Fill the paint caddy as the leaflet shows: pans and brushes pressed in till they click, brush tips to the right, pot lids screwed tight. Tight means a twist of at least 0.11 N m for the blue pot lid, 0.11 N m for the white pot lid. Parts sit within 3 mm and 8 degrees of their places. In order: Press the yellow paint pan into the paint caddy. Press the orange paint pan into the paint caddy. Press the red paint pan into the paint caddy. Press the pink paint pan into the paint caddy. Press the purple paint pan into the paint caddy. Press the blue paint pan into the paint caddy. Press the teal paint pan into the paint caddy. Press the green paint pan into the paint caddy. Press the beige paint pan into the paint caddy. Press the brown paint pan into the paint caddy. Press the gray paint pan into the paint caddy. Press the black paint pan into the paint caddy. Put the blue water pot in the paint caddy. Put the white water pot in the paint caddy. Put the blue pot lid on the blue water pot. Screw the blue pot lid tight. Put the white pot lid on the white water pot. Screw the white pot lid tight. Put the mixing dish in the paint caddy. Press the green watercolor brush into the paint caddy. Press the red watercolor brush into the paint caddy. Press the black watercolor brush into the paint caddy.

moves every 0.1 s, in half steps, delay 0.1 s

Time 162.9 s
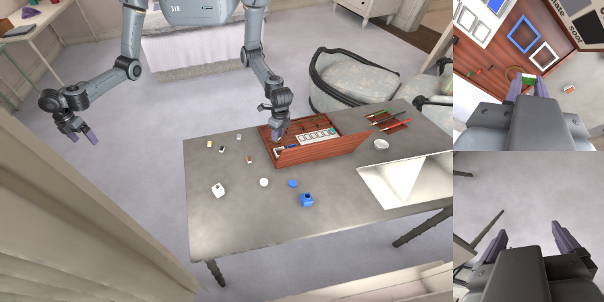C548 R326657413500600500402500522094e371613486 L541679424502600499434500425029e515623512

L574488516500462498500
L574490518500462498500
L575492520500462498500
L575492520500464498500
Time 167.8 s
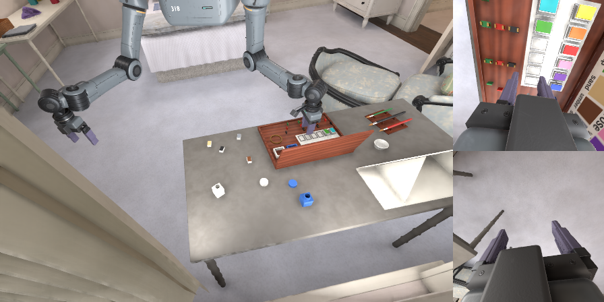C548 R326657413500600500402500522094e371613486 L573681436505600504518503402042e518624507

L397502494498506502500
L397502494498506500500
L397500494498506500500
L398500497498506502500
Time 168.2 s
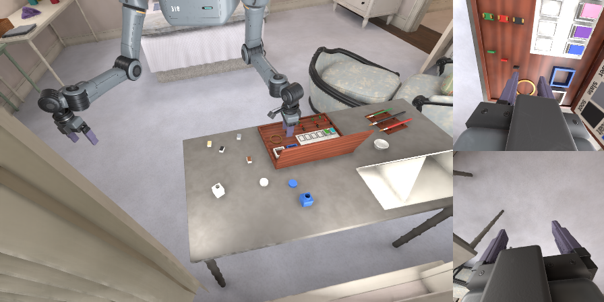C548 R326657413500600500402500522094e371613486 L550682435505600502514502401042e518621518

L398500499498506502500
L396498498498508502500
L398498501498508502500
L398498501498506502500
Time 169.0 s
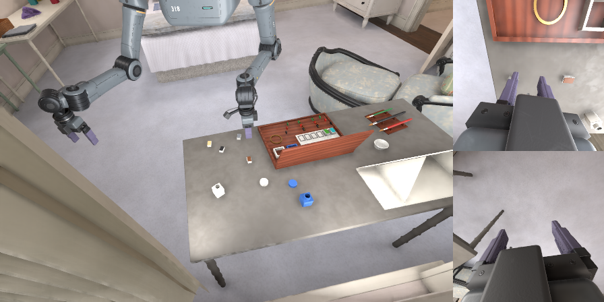C548 R326657413500600500403500522094e371613486 L503681435504600499504499400042e539619516

L398502499500506502500
L396502496500506502500
L397504494502504502500
L401506495503504505500
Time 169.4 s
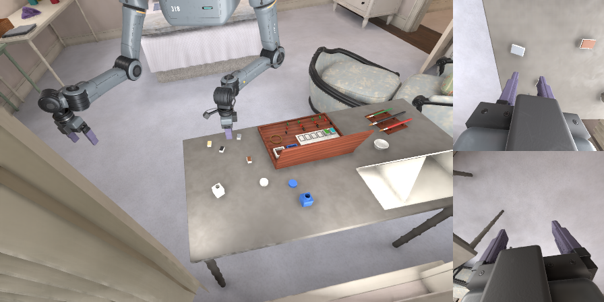C548 R326657413500600500403500522094e371613486 L481682435503600498500498400042e539622502

L413506494
L429506495501502504500
L452506496
L470504498
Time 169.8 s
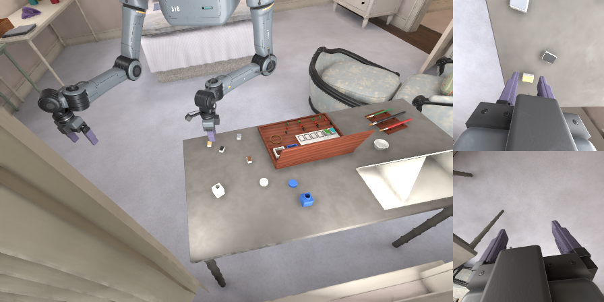C548 R326657413500600500403500522094e371613486 L461683434501600500498500400042e528625494

L486502499
hold
hold
hold
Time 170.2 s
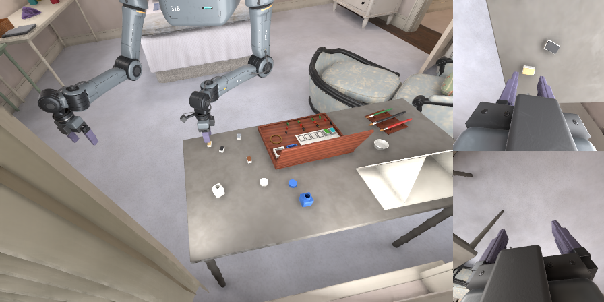C548 R326657413500600500402500522094e371613486 L457684434500600500498500400042e525625492

L500518500
L500536498
L500540500
L500534500
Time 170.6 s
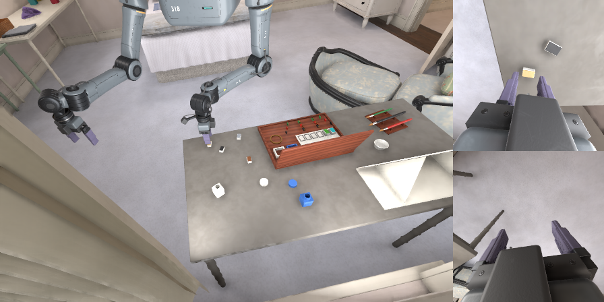C548 R326657413500600500402500522094e371613486 L457688434500600500497500400042e523625494

L500526500
L500516500500500500482
L500508500
L500504500
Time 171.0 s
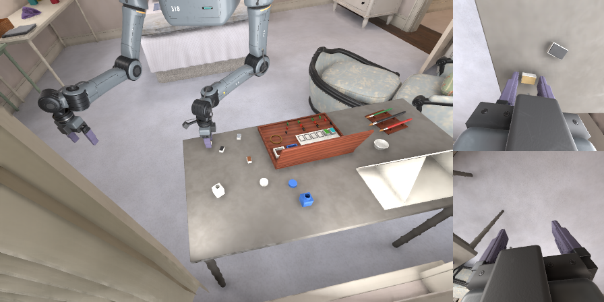C548 R326657413500600500402500522094e371613486 L457693434500600500498500400042e520625495

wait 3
L500502500500500500492
hold
hold
L502486500500500500490
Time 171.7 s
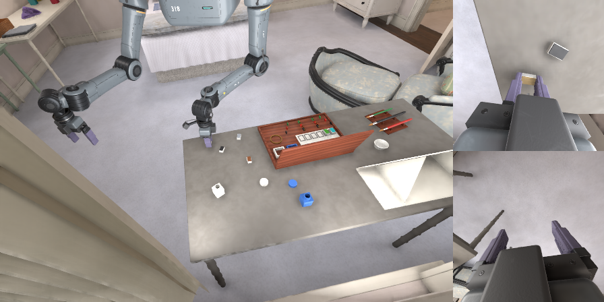C548 R326657413500600500402500522094e371613486 L457694434500600500498500400029e520625496

L508472500
L538466496497498495500
L569468494493496492500
L593476493495496493500
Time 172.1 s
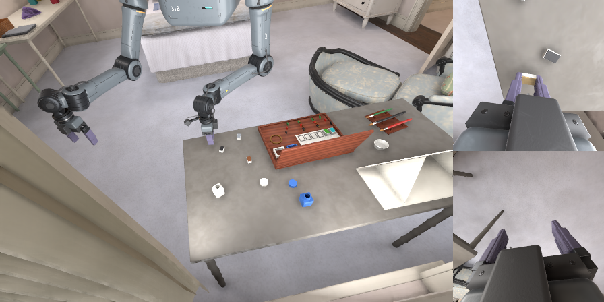C548 R325657413500600500403500522094e371613486 L463688433502600498499498400029e525625494

L605484496497496495500
L607488496498496498500
L608490494500494498500
L608490492502494498500e507488565
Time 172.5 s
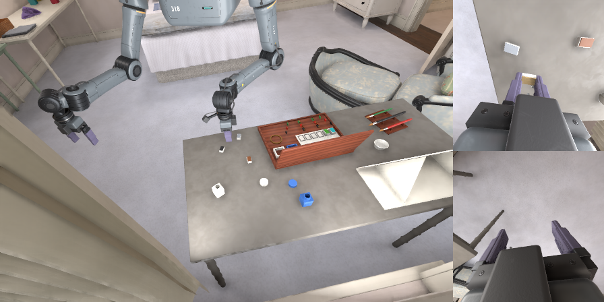C548 R326657413500600500402500522094e371613486 L486684433505600496502496400029e538623502

L606492492502494498500e489488561
L606494492502494498500e477492552
L606494490502494498500
L609492488502494498500
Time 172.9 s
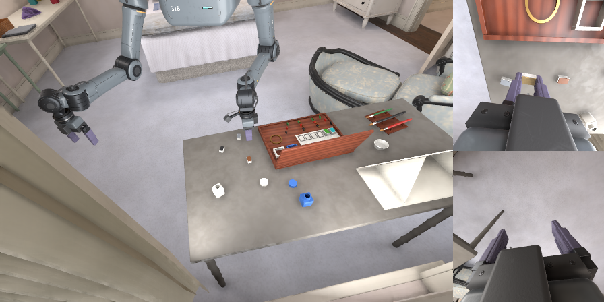C548 R326657413500600500402500522094e371613486 L510682431505600499506498400029e536620515

L609492488502492500500
L606492492502492500500
L606492494502494500500
L609492497502494500500
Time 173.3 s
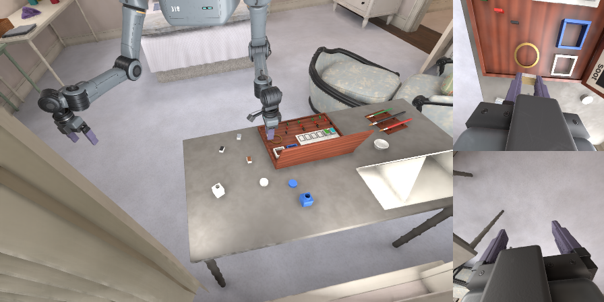C548 R326657413500600500403500522094e371613486 L534681429504600501512500401029e524621519

L608494503502494500500
L607496508500494500500
L604496512500494500500
L605498514502494500500
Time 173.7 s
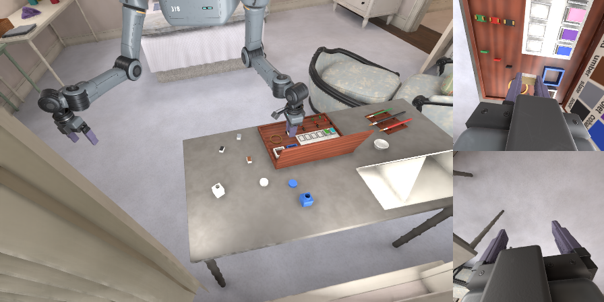C548 R326657413500600500402500522094e371613486 L558679431503600501516501401029e516623512

L607498515502496500500
L605502514500496502500
L599508517498496502500
L583516514498496502500
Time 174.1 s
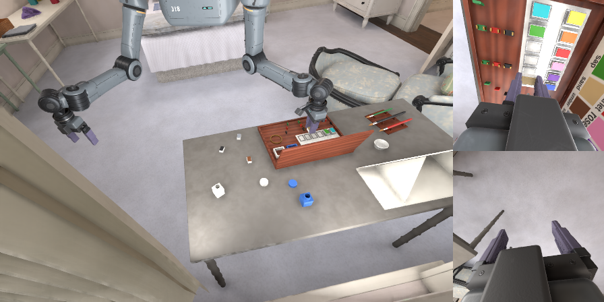C548 R326657413500600500402500522094e371613486 L581680435501600502520501402029e517625500

L565524510498498502500
L536526506
L512524501
L500516500
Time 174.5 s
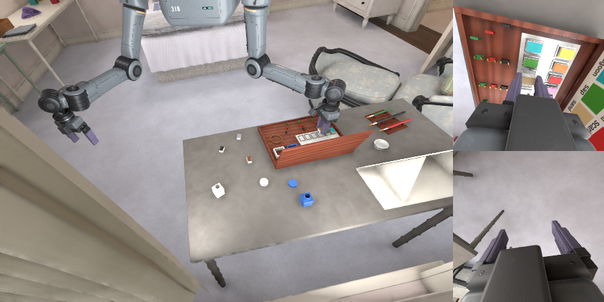C548 R326657413500600500402500522094e371613486 L593685437500600500521500402029e521625492

hold
hold
L500504498
L500510498
L500514498
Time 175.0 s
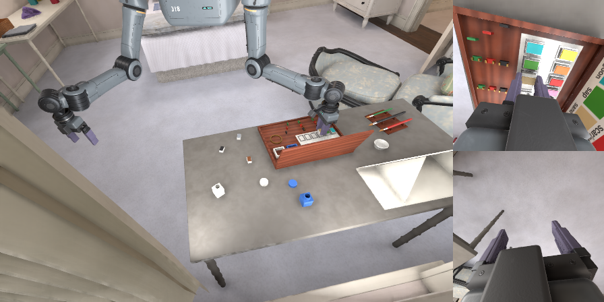C548 R326657413500600500402500522094e371613486 L593686437500600500521500402029e521625491

L498514500
L500512500
L500512500
hold
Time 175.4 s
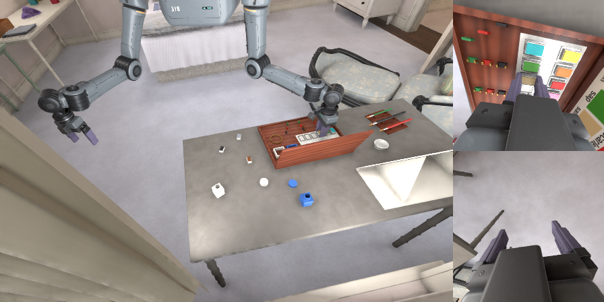C548 R326657413500600500402500522094e371613486 L593689437500600500521500402029e521625491

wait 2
L500506500
L500502500500500500514
L500502498500500500509
hold
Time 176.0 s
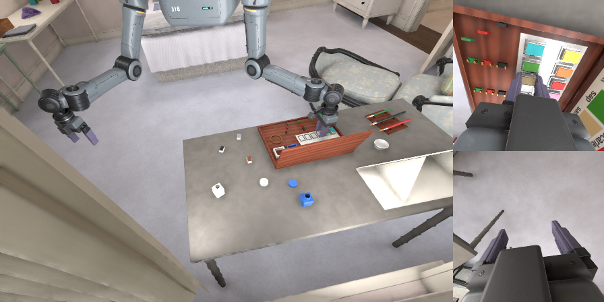C548 R326657413500600500402500522094e371613486 L593689437500600500521500402029e521625490

hold
L500498500
L500484502
L494470501
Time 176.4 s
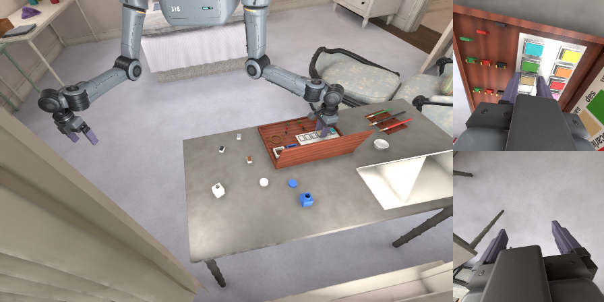C548 R326657413500600500402500522094e371613486 L593689437500600500521500402038e521625490

L471466490
L441470479500500500504
L416480474500502500500
L400490469500504500500
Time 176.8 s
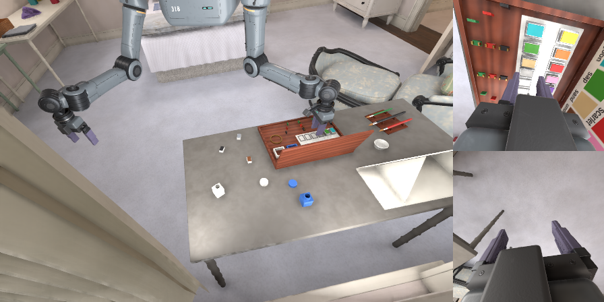C548 R326657413500600500402500522094e371613486 L584682434501600500521500402038e519625494

L397496466
L395500463500504500500
L397502464500504500500
L397502464500504500500
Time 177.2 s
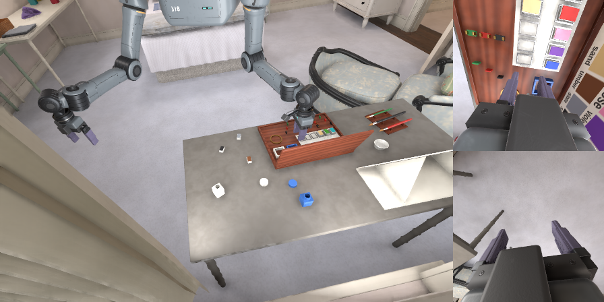C548 R326657413500600500402500522094e371613486 L561681426501600500518500402042e516624504

L396502461500504502500
L398502460498504502500
L398502460498504502500
L398504460500504502500
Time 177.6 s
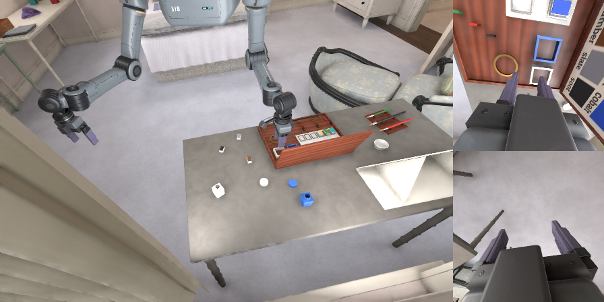C548 R326657413500600500402500522094e371613486 L538682418501600500515500401042e520624506

L398506460
L400506462500502502500
L411504467
L426504472500502502500
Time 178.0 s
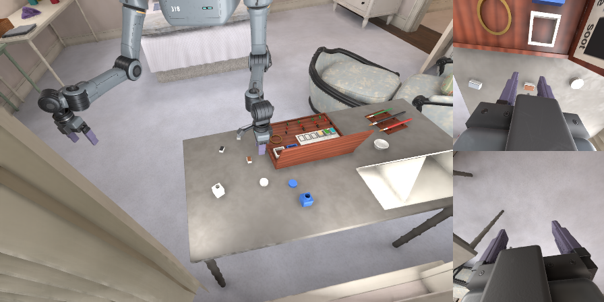C548 R326657413500600500402500522094e371613486 L516683410500600500513500401042e523625500

L449504481
L468502489
L485500495
L494500499
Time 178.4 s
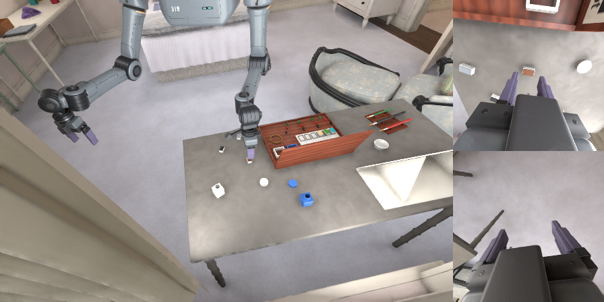C548 R326657413500600500402500522094e371613486 L506683406500600500513500401042e522625494

hold
hold
L502518500
L502536500
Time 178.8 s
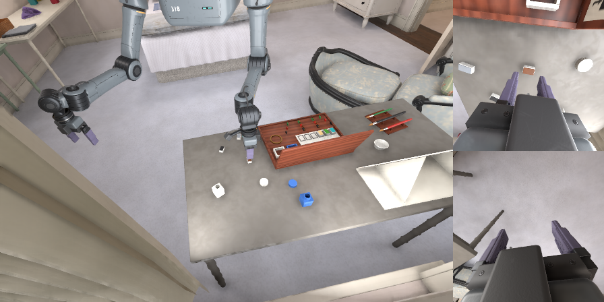C548 R326657413500600500403500522094e371613486 L506684406500600500513500401042e522625493

L500540500
L500536500
L500526500
L500516500500500498482
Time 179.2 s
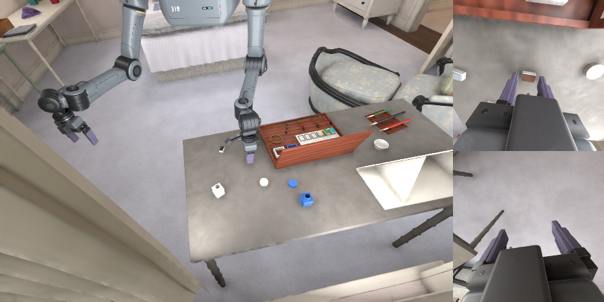C548 R326657413500600500403500522094e371613486 L506692406500600500513500401042e518625493

L500508498
L500504498
hold
hold
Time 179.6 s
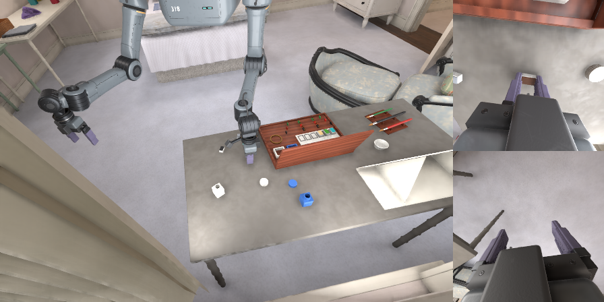C548 R326657413500600500402500522094e371613486 L506694406501600500512500401029e518625493

hold
L500500500500500502492
hold
hold
L500486500500500498490
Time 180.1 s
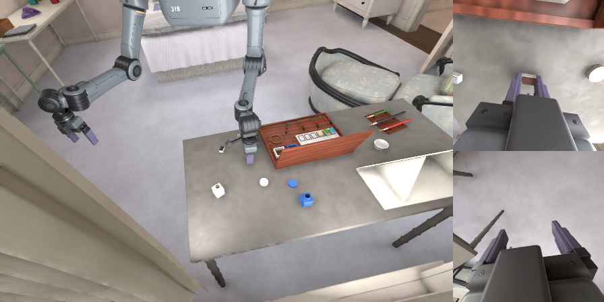C548 R326657413500600500402500522094e371613486 L506694406500600500512500401029e517625493

L505470503
L530462511500498500500
L559464521500498500500
L582470530
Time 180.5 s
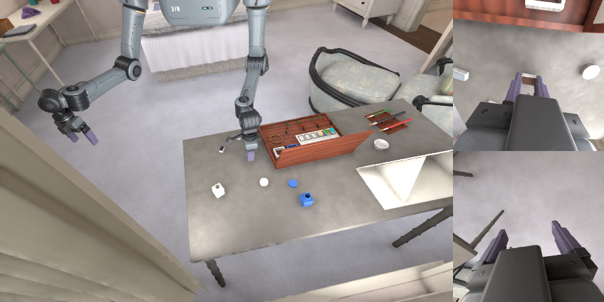C548 R326657413500600500403500522094e371613486 L508688406500600500513500401029e520625495

L593476534500498498500
L597482535500496498500
L599484535500496500500
L599486535500496500500e479496524
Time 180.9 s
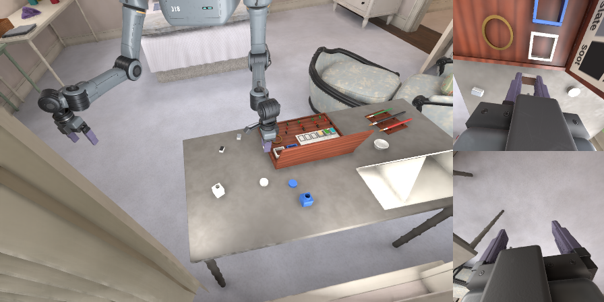C548 R326657413500600500402500522094e371613486 L528683414501600500515500401029e522625503

L598486537e479496514
L600488540502496498500e483498504
L600492538e485502493
L600496538500496500500e489502483
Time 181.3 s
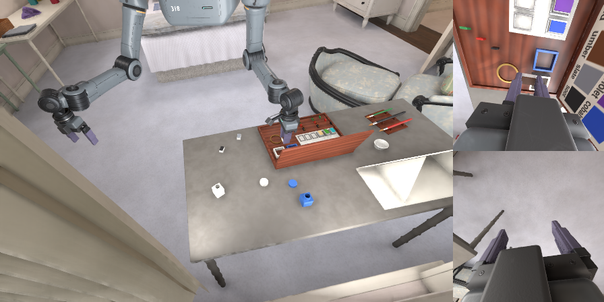C548 R326657413500600500403500522094e371613486 L550680422500600500518500402029e517624506

L598498537500496500500e495502476
L599502535500496500500
L595508533
L580516527
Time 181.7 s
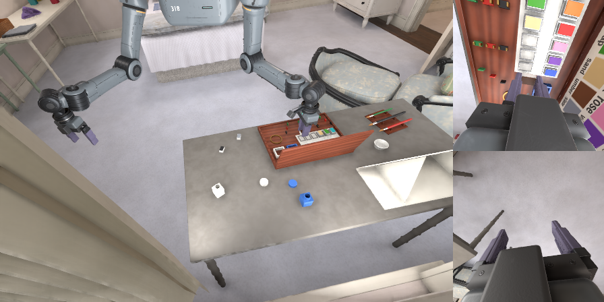C548 R326657413500600500403500522094e371613486 L572679431499600500520500402029e515625500

L561524521500498498500
L534528511
L511526504
L500514500
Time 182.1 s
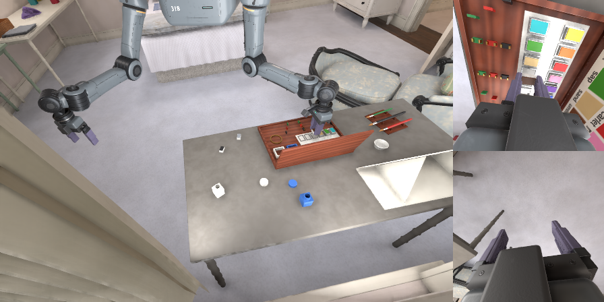C548 R326657413500600500402500522094e371613486 L586684436500600500521500402029e517625494

L498504500500500500500
hold
hold
L500504498
L500510498
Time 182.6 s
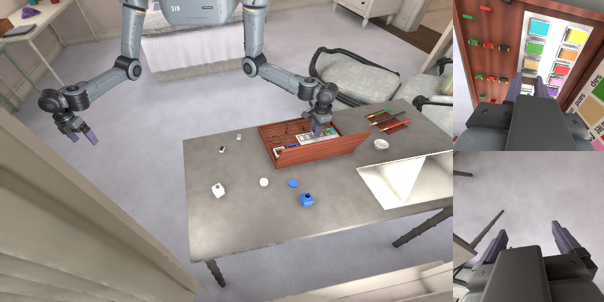C548 R326657413500600500402500522094e371613486 L586686436500600500521500402029e517625494

L500512498
L500512500
L500514500
L500514500
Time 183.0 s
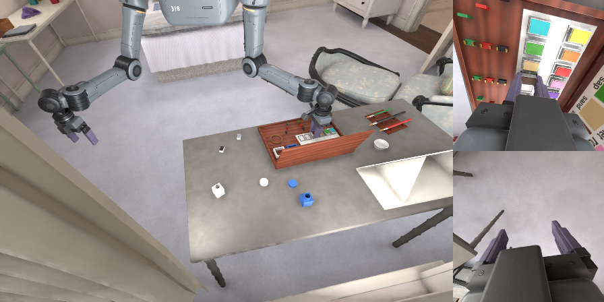C548 R326657413500600500402500522094e371613486 L586689435500600500521500402029e517625493

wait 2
L500506500
L500502500500500500515
L500502500500500500509
hold
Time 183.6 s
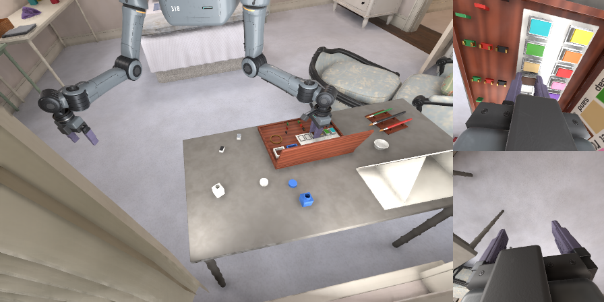C548 R326657413500600500402500522094e371613486 L586689436500600500521500402029e517625494

hold
hold
hold
L500496500
L500484500
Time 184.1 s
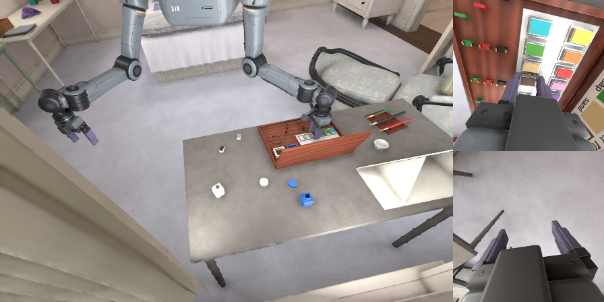C548 R326657413500600500402500522094e371613486 L586690436500600500521500402038e517625493

L494472499
L472468498502502498500
L443472498503506497504
L417484497503508495500
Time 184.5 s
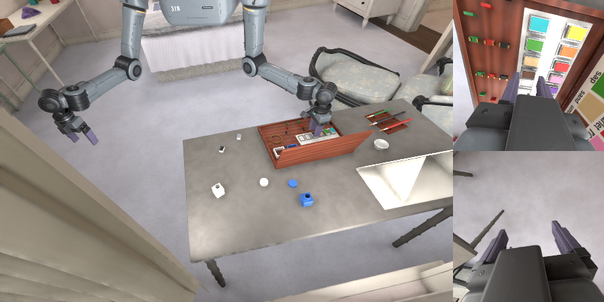C548 R326657413500600500402500522094e371613486 L583684435501600501521501402038e517625496

L399496495504510493500
L393502495501512494500
L392502497500512498500
L392500497498512498500
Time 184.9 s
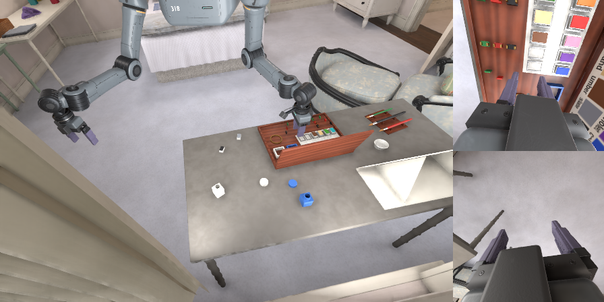C548 R326657413500600500403500522094e371613486 L562682434506600503513502401042e517623512

L391498501498514498500
L392494510498514500500
L395494514498514500500
L394496518496514499500
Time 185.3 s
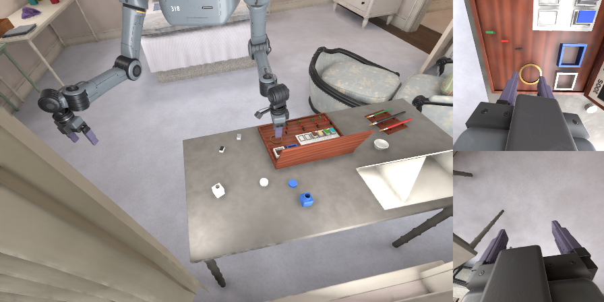C548 R326657413500600500403500522094e371613486 L538681435508600501503501400042e526619523

L393500520496514499500
L395506523500512502500
L395508521501510506500
L404508516501510513500
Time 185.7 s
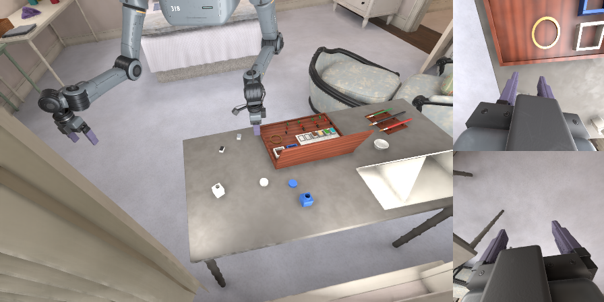C548 R326657413500600500403500522094e371613486 L515682440509600499493499400042e542616523

L419508513503508515500
L443506510502504511500
L466504505
L487502503
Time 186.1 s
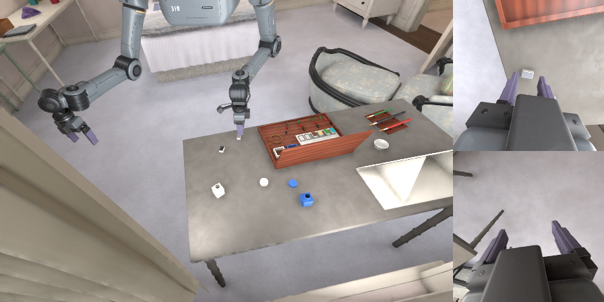C548 R325657413500600500403500522094e371613486 L497683444501600500488500401042e538617522

hold
L498500500
hold
L500502498
